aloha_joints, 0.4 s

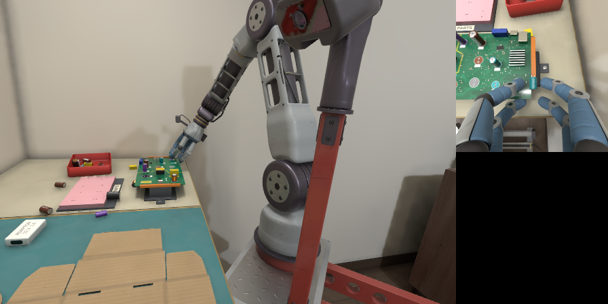R joints 31 17 119 48 46 -20, 805 -138 847, 39 38 -84, 69 -72 -1, 25, tips 19 -19 146, 18 22 147, -18 18 147, -18 -18 147. Torso joints 226. Base. Camera 224 591 1129, 43 -87 -26, -88 -46 8
[0.545, 0.298, 2.076, 0.834, 0.802, -0.341, 0.20, 0.019, -0.019, 0.146, 0.018, 0.022, 0.147, -0.018, 0.018, 0.147, -0.018, -0.018, 0.147, 0.226, 0.000, 0.000, 0.000]

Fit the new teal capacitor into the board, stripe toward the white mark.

[0.733, 0.481, 2.186, 1.420, 1.139, -1.040, 0.17, 0.019, -0.019, 0.146, 0.018, 0.019, 0.146, -0.018, 0.018, 0.147, -0.018, -0.019, 0.147, 0.226, 0.000, 0.000, 0.000]
